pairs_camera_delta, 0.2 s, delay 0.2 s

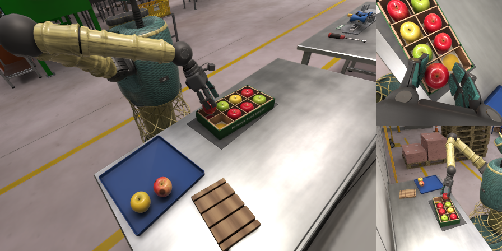R 100 -110 815, 55 68 48, -22 68 -70, 57. Camera 599, -14 -73 -67

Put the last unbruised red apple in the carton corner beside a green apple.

position x=+2 y=+10 z=+12 grip=-2
